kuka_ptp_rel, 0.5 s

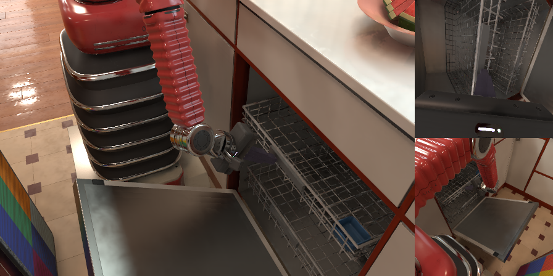R joints -6 78 78 79 56 -60, 616 289 556, 0 82 -58, 0 -58 -82, 0. Camera 1161 -127 1242, -68 29 -68, 39 92 0

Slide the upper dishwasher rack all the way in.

PTP_REL {A1 -3.07, A2 0.29, A3 -1.00, A4 2.15, A5 -1.14, A6 1.11}
